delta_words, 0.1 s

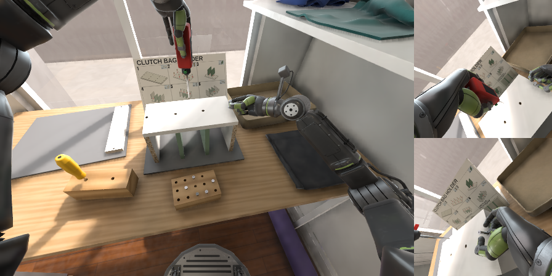R 77 335 479, -98 20 5, 13 39 91, 14, tips 17 26 106, 17 67 108, 7 43 74, -10 40 64, -21 39 59. L -66 152 490, 3 100 -1, -15 0 -99, 36, tips 19 -22 124, 21 -73 126, 4 -72 125, -13 -66 122, -27 -68 109. Base. Head 0 47. Camera 526, 0 74 68, 100 0 0

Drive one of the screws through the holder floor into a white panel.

R right 5 near 1 open 1t501500500i500500500m500500500r500500502l500499500 L up 1 close 15t501467488i500519495m500511497r500504499l500500500 B500500500 E499500
